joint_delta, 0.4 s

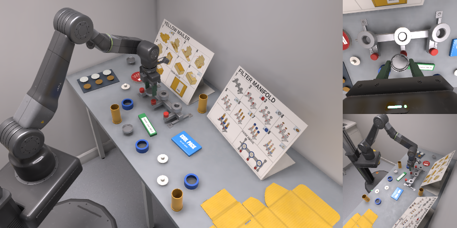R joints 15 53 67 0 61 15, 626 -219 124, 0 0 -100, -50 -87 0, 51. Torso joints 490. Base. Camera -348 -769 1087, 64 29 -71, 41 -91 0

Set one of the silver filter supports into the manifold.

R586535404498560416495 B500500500
